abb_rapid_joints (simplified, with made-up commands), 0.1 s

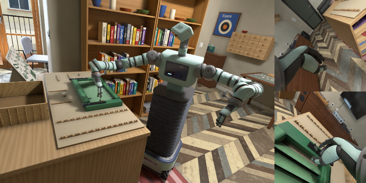R joints 51 58 -18 70 116 -92 -19, 591 -355 92, 0 0 -100, 60 80 0, 31, tips 19 22 105, 18 76 105, 3 55 105. L joints 37 86 -17 103 106 -73 25, 519 401 162, 0 0 -100, -94 34 0, 12, tips 12 -27 104, 20 -51 105, 6 -52 105. Torso joints 192. Base. Camera 1378 320 600, -82 -40 -40, -49 86 13
T_ROB_R: MoveAbsJ [51.3,58.5,-18.1,69.7,116.0,-91.6,-19.1], v10, fine, tool0;
T_ROB_R: g_MoveTo 30.8;
T_ROB_R: Set_thumb [18.7,22.0,104.8];
T_ROB_R: Set_index [17.8,76.2,105.1];
T_ROB_R: Set_middle [3.1,54.6,104.7];
T_ROB_L: MoveAbsJ [37.1,86.2,-16.6,102.6,106.4,-72.8,25.4], v10, fine, tool0;
T_ROB_L: g_MoveTo 12.1;
T_ROB_L: Set_thumb [12.5,-27.0,104.2];
T_ROB_L: Set_index [19.7,-51.4,104.9];
T_ROB_L: Set_middle [5.6,-51.8,105.1];
Set_torso [191.5];
Set_base [0.0,0.0,0.0];

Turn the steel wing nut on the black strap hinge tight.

T_ROB_R: MoveAbsJ [51.7,58.4,-17.9,68.3,117.8,-93.3,-21.2], v60, fine, tool0;
T_ROB_R: g_MoveTo 30.7;
T_ROB_R: Set_thumb [19.3,21.6,104.9];
T_ROB_R: Set_index [17.8,76.0,105.1];
T_ROB_R: Set_middle [3.5,55.2,105.0];
T_ROB_L: g_MoveTo 11.6;
T_ROB_L: Set_thumb [12.6,-27.3,104.2];
T_ROB_L: Set_index [19.8,-51.5,104.9];
T_ROB_L: Set_middle [5.5,-51.8,105.2];
